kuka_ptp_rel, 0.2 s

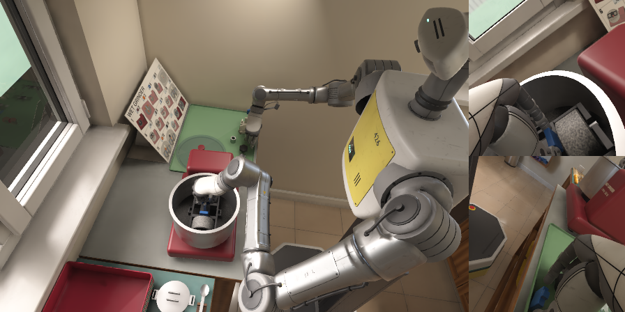R joints -8 46 -3 94 83 -78 -86, 377 -471 35, 0 0 -100, 15 99 0, 23, tips 14 23 134, 16 78 135, 7 47 80, -11 44 71. L joints 37 20 -69 111 4 -96 83, 527 -20 190, 0 -2 -100, -100 -4 0, 11, tips 15 -31 134, 16 -69 135, 7 -49 68, -11 -46 61. Torso joints 900. Base. Camera 433 550 1101, 2 -65 -76, -99 -12 8

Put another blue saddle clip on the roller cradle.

R: PTP_REL {A1 0.09, A2 -0.01, A3 -0.04, A4 -0.10, A5 0.00, A6 -0.02, A7 -0.01}
R: GRIP(22.8)
L: PTP_REL {A1 -0.39, A2 -0.05, A3 -0.32, A4 -0.99, A5 -0.43, A6 1.08, A7 0.11}
L: GRIP(0.0)
